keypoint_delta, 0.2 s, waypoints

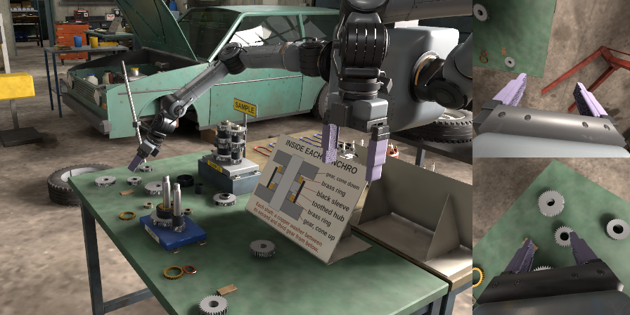R -384 637 1671, -58 81 8, 13 0 99, 71. L 208 286 764, 0 100 0, 56 0 -83, 94. Base. Camera 732, 0 34 94, 100 -1 0

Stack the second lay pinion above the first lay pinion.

R480518519494501517515502513 L500500500 B500500500
